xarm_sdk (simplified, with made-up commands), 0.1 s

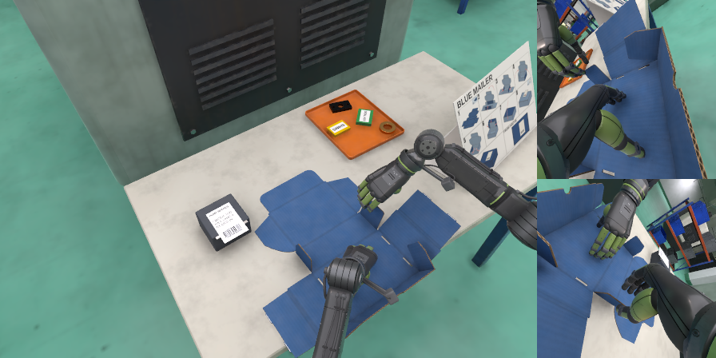R 634 -128 94, 22 1 -98, -2 100 1, 30, tips 15 25 125, 21 69 125, 4 69 125, -12 70 122, -27 72 109. L 513 14 15, 3 -3 -100, -42 91 -4, 96, tips 15 14 122, 21 -106 124, 5 -106 126, -13 -107 122, -28 -105 102. Base. Camera 223 414 989, 56 -29 -77, -52 -85 -6
right.set_servo_cartesian([633.8, -127.9, 93.9, 179.7, 12.7, -179.0])
right.set_gripper_position(265)
right.move_thumb(14.6, 24.5, 124.6)
right.move_index(21.0, 69.4, 125.1)
right.move_middle(4.0, 69.4, 125.4)
right.move_ring(-12.4, 70.4, 121.9)
right.move_little(-27.5, 72.2, 109.4)
left.set_servo_cartesian([513.5, 13.9, 14.7, -177.7, 0.9, -155.0])
left.set_gripper_position(850)
left.move_thumb(14.8, 13.7, 122.2)
left.move_index(20.9, -105.8, 124.2)
left.move_middle(4.7, -105.7, 125.6)
left.move_ring(-12.5, -106.9, 121.6)
left.move_little(-27.8, -104.7, 102.0)
base.move(0.0, 0.0, 0.0)

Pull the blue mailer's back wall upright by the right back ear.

right.set_servo_cartesian([636.6, -128.2, 85.0, 179.6, 12.7, -179.0])
right.set_gripper_position(212)
right.move_thumb(14.6, 30.5, 124.6)
right.move_index(21.0, 65.4, 125.1)
right.move_middle(4.0, 64.4, 125.4)
right.move_ring(-12.4, 64.4, 121.9)
right.move_little(-27.5, 67.2, 109.4)
left.set_servo_cartesian([513.0, 15.7, 0.5, -179.4, 0.4, -154.9])
left.move_thumb(16.8, 8.7, 124.2)
left.move_index(20.8, -105.9, 124.4)
left.move_middle(2.7, -108.4, 126.4)
left.move_ring(-12.5, -107.3, 121.7)
left.move_little(-27.7, -104.8, 102.1)
base.move(0.2, 0.0, 0.0)
